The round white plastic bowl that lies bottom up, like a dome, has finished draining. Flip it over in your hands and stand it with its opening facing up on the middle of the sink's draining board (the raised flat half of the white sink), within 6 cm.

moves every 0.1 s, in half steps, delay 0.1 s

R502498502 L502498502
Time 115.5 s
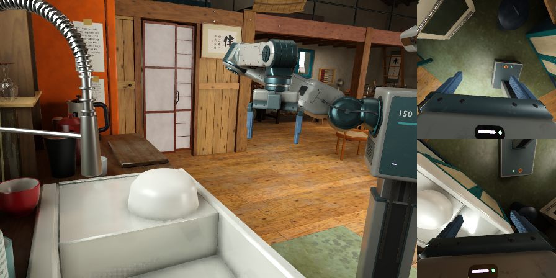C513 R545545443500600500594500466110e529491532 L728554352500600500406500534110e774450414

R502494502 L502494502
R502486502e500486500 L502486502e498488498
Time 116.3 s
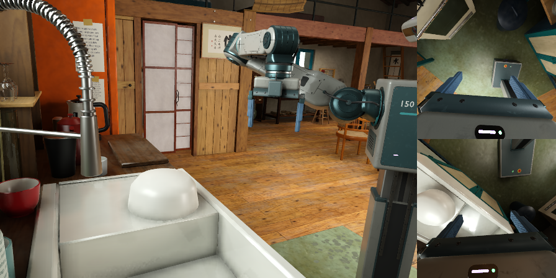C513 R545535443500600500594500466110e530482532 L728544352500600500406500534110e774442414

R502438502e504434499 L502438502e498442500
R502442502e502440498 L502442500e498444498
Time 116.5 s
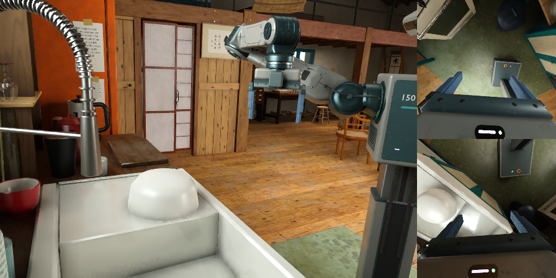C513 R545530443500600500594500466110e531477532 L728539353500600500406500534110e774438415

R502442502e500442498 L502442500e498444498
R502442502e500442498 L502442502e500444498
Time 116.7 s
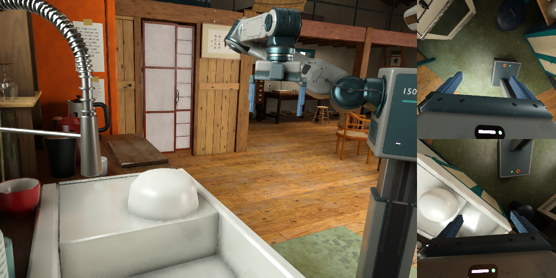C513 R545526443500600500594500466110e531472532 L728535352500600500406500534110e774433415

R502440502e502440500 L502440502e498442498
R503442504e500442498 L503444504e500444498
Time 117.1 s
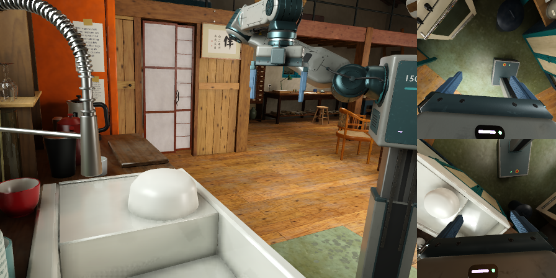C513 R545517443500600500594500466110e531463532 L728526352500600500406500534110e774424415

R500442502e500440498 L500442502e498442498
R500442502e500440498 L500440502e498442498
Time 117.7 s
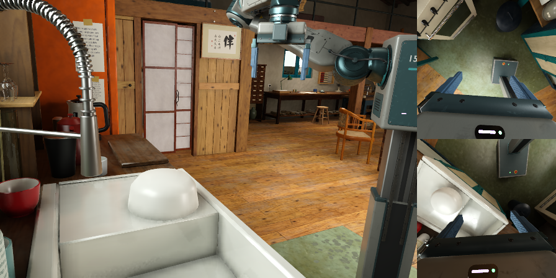C513 R545504443500600500594500466110e531450532 L728512352500600500406500534110e774411415

R502462502e491468497 L502464502e500456490
L502478502
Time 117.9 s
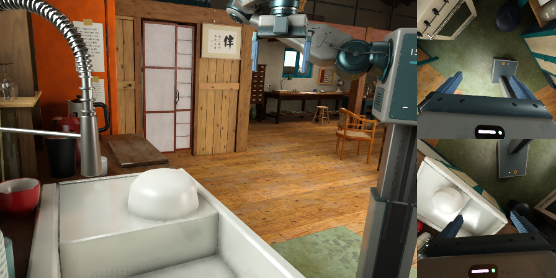C513 R545500443500600500594500466110e530446532 L728509352500600500406500534110e774407415

hold
hold
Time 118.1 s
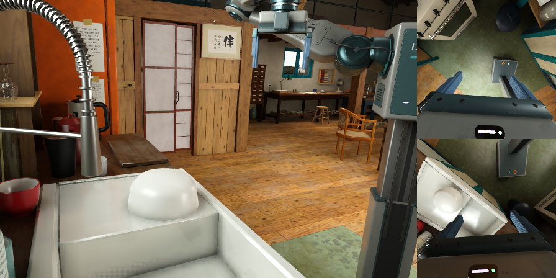C513 R545498443500600500594500466110e530444532 L728507352500600500406500534110e774404414

hold
hold
R500514464488514480500 L503496504
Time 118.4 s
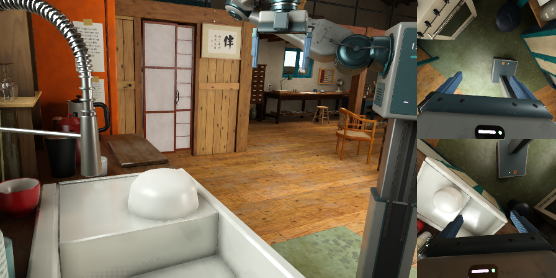C513 R545498443500600500594500466110e530444532 L728507352500600500406500534110e774403414

R499534423479530457500
R492550390472544440500
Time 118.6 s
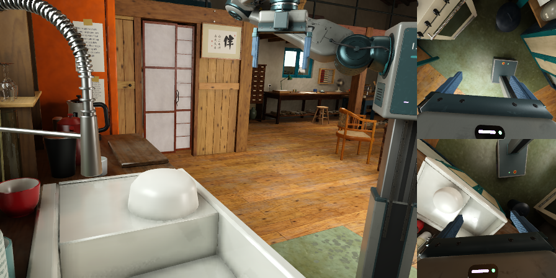C513 R545498442502600499594498465110e529444532 L729507352500600500406500534110e774403414

R484558379471550434500
R476558380471554434500
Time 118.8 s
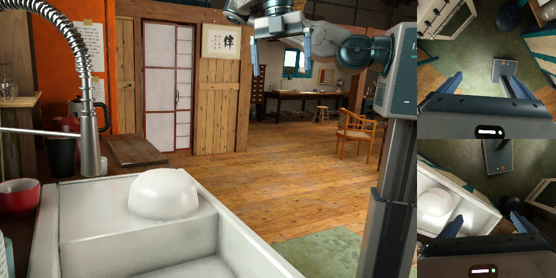C513 R545502434516598491588481457110e526449529 L729507353500600500406500534110e774403414

R473558385471558436500
R470556393471562436500
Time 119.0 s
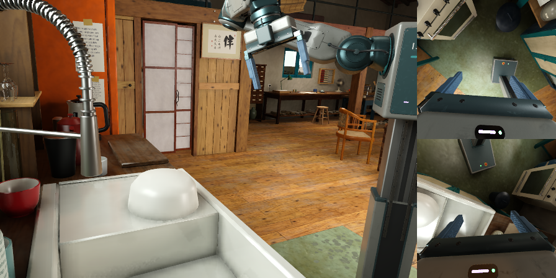C513 R543507424532593480576463447110e522455526 L728507352500600500406500534110e774403414

R467554400473564438500
R462552407474566440500
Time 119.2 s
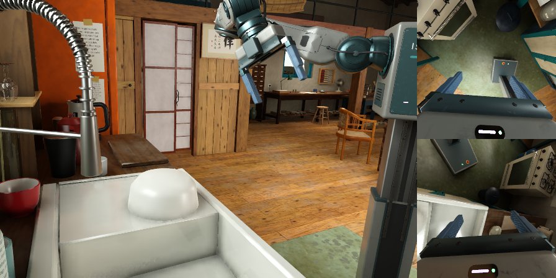C513 R540512415543584467559446440110e520463524 L728507352500600500406500534110e774403414

R455552412476568441500e487606496
R452552417476568441500e492604503
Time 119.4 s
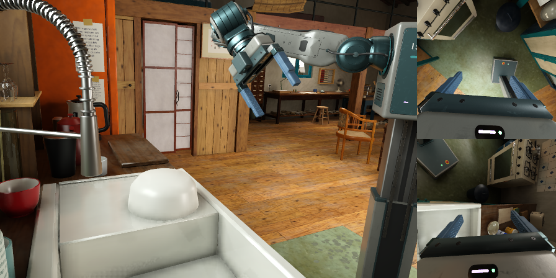C513 R538516407549573453538434436110e518471523 L728507353500600500406500534110e774403414

R447552426478568441500e497582505
R444550434478570443500e500554502
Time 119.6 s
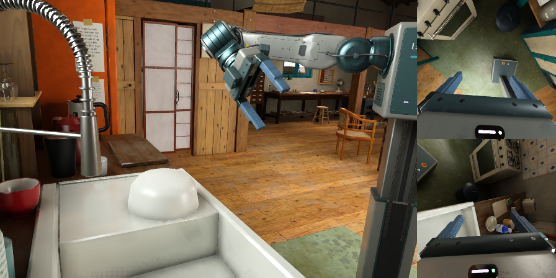C513 R534521401550562440515425435110e517480524 L728507353500600500406500534110e774403414

R438546445481572444500e501560506
R436544456483572446500e506566513
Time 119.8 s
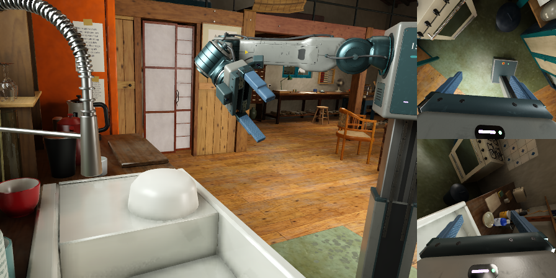C513 R529525395547550427491421440110e517486524 L728507352500600500406500534110e774403414

R431542465483572446500e513586518
R429542475485574446500e513582518
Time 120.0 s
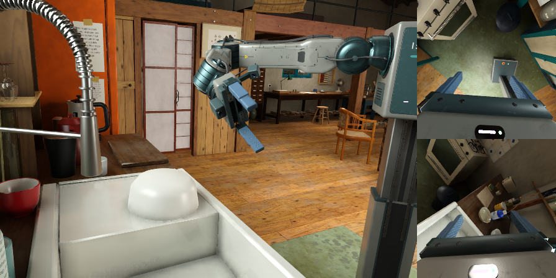C513 R524529391539539417468421448110e517490525 L728507352500600500406500534110e774403414

R424540484485574446500e515582518
R422542495487574447500
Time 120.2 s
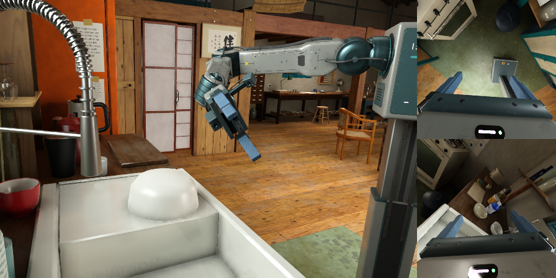C513 R519532388527530409447425460110e518497526 L728507352500600500406500534110e774403414

R419544503489576449500
R417546516491578449500
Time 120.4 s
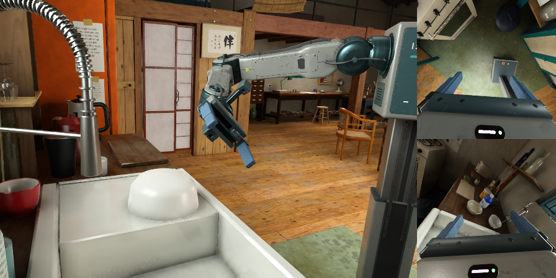C513 R512536387512524404430433475110e520503527 L728507352500600500406500534110e774403414

R416546528493580448500
R414546543495582448500
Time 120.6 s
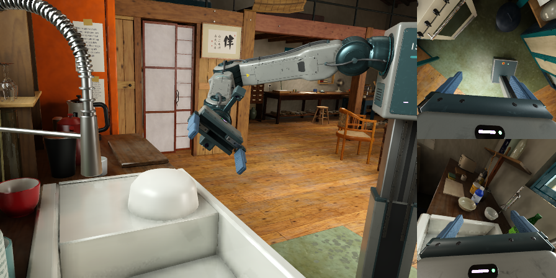C513 R505540387495521402418443492110e521508529 L728507352500600500406500534110e774403414

R412550555497584448500
R412552567500586449500
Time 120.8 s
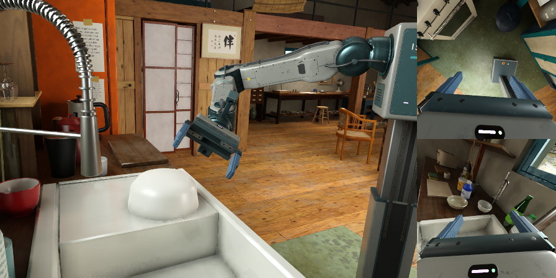C513 R499543390476521405411456512110e522511530 L728507352500600500406500534110e774403414

R412554578504586451500
R411552588506586452500
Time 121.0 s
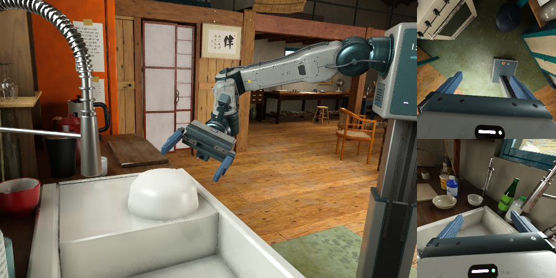C513 R491548394459525412411469533110e523513530 L728507352500600500406500534110e774403414

R413548598510586454500
R413540608511588456500
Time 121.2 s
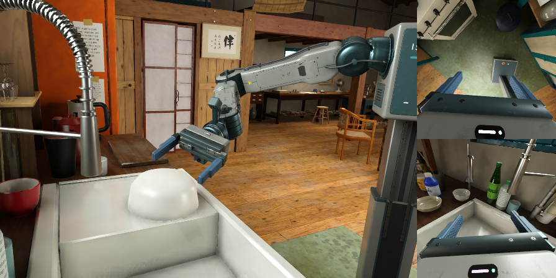C513 R484552401443532424418480553110e523515530 L728507352500600500406500534110e774403414

R414534616513588457500
R411524624513590459500
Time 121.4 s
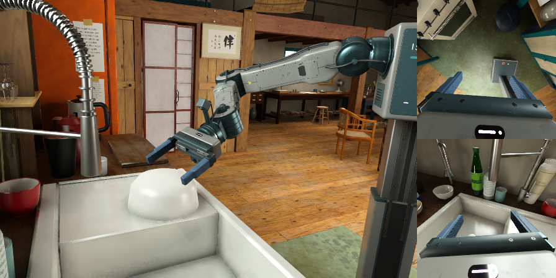C513 R477556408432542440430488571110e523515530 L728507352500600500406500534110e774403414

R412516630512590462500
R413506634510590462500
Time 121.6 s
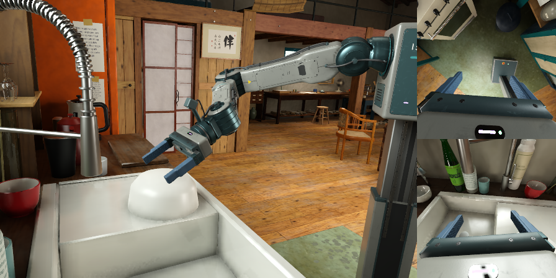C513 R470559418425552459448493585110e522514529 L728507352500600500406500534110e774403414

R417500636506592463500
R423494636504592461500
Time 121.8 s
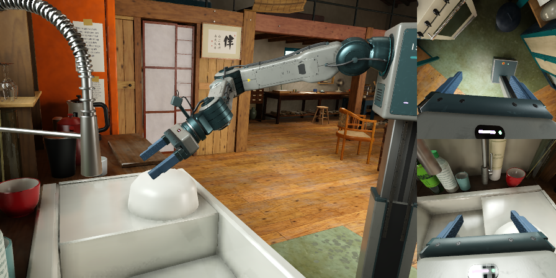C513 R463560428423561479469495595110e522512528 L728507352500600500406500534110e774403414

R431492635500592462500
R441494632496592462500
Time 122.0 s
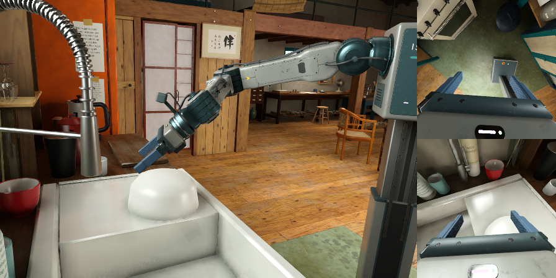C513 R457561439427569498494496600110e521510526 L728507352500600500406500534110e774403414

R452498626491590461500
R465506617487590462500
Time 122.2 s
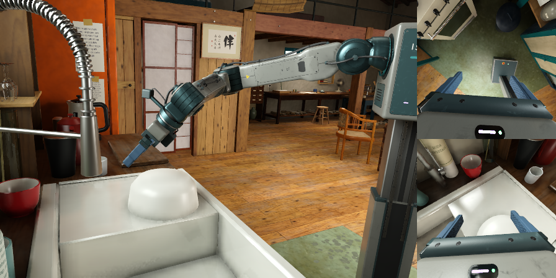C513 R452560449437576515518496598110e520509525 L728507352500600500406500534110e774403414

R476512611483588460500
R491520601481588459500
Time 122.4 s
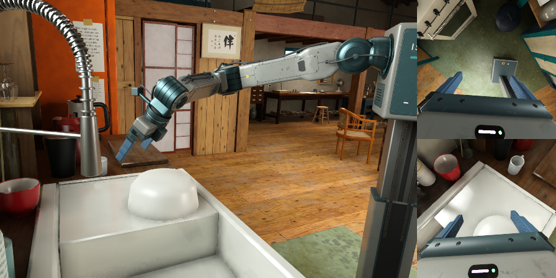C513 R448561459450583526541496591110e520509524 L728507352500600500406500534110e774403414

R501524593481586459500
R514528581479586457500
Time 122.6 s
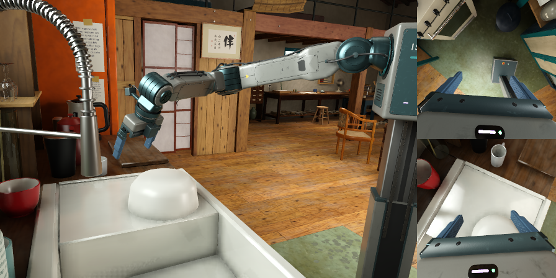C513 R447563467467589532561495579110e519510522 L728507352500600500406500534110e774403414

R522532569478584455500
R532536558478584453500
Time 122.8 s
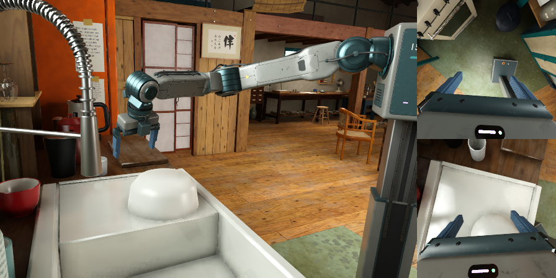C513 R447565474485594532577491563110e519511521 L728507352500600500406500534110e774403414

R538536546478578455500
R531524529484556466500
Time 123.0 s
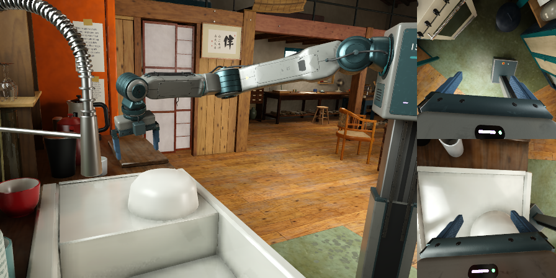C513 R449568479504596527588484544110e519513519 L728507352500600500406500534110e774403414

hold
R511502506497512492500
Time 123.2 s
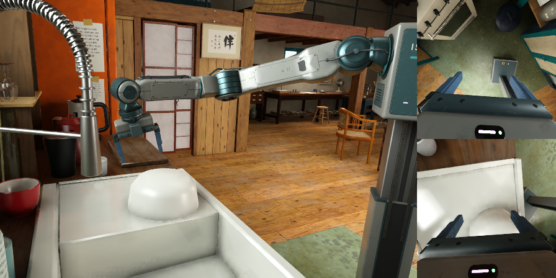C513 R452571482520596519593475528110e519514517 L728507352500600500406500534110e774403414

hold
hold
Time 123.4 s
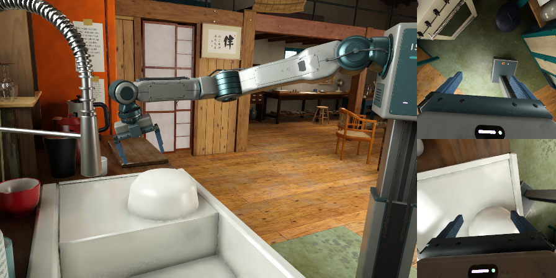C513 R452572482524596517593473524110e519514517 L728507352500600500406500534110e774404414

hold
hold
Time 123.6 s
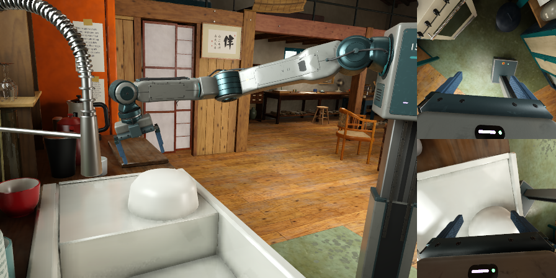C513 R453572482524596516593473523110e519515517 L728507352500600500406500534110e774404414

hold
R503494504
R505492505
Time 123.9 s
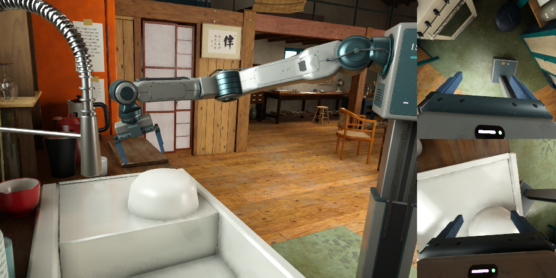C513 R453572482524596517593473523110e519515517 L728507352500600500406500534110e774403414

hold
hold
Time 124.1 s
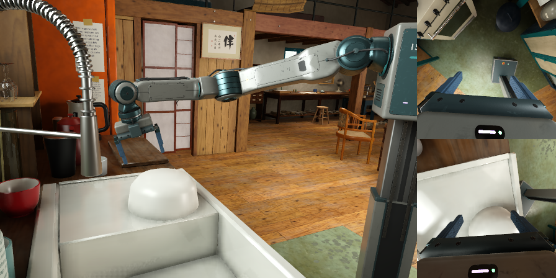C513 R453572482524596517593473523110e519514517 L728507352500600500406500534110e774403414

hold
hold
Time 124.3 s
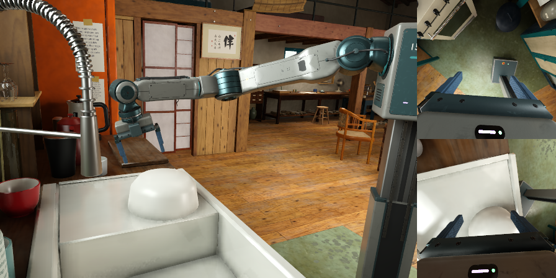C513 R453571482524596517593473524110e519514517 L728507352500600500406500534110e774403414

hold
R522522509498500498500
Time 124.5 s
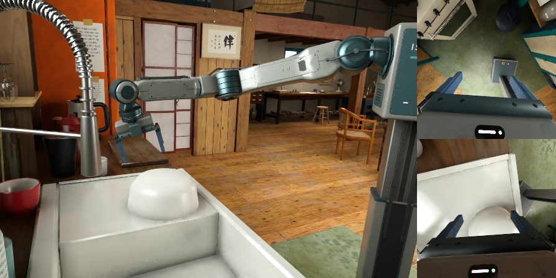C513 R453571482524596517593473523110e519514517 L728507352500600500406500534110e774403414

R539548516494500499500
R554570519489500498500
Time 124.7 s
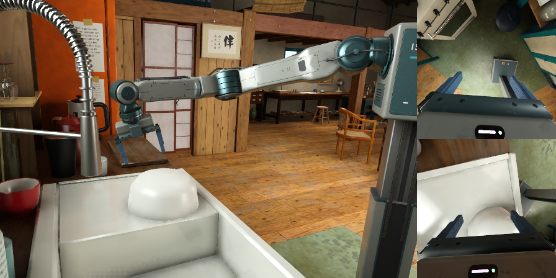C513 R454573483524596516593473524110e519513518 L728507352500600500406500534110e774403414

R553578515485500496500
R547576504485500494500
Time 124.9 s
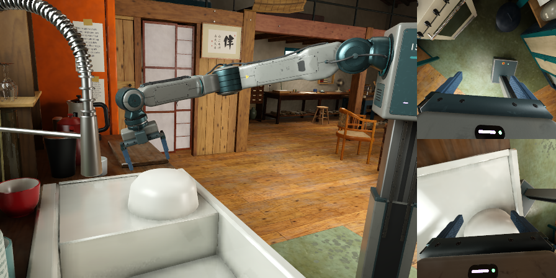C513 R458579484524596514593473525110e520510524 L728507352500600500406500534110e774403414

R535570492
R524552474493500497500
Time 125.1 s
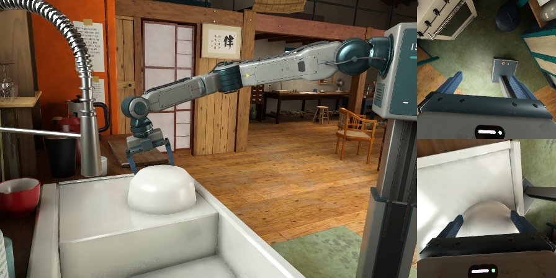C513 R461585485526596510593472526110e520508527 L728507353500600500406500534110e774404414

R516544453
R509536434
